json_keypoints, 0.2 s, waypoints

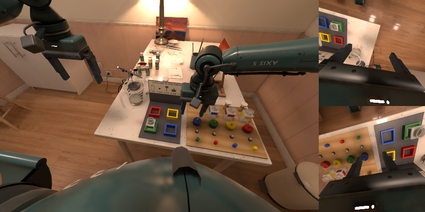R 414 -66 137, 1 0 -100, 1 100 0, 60. L 390 314 270, 0 0 -100, 0 100 0, 110. Base. Camera 107 13 492, 66 11 -74, 16 -99 0
{"right": {"points": [412.9, -66.2, 256.8, 413.2, -106.0, 136.7, 414.1, -25.9, 136.8]}, "left": {"points": [389.7, 314.1, 390.3, 389.6, 378.9, 270.2, 389.7, 248.9, 270.4]}, "base": [0.0, 0.0, 0.000]}

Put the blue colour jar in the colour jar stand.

{"right": {"points": [440.9, -112.6, 243.8, 441.0, -153.1, 123.9, 442.1, -73.0, 123.6]}, "left": {"points": [389.8, 314.1, 390.4, 389.6, 379.0, 270.3, 389.8, 249.0, 270.4]}, "base": [0.0, -0.1, 0.000]}
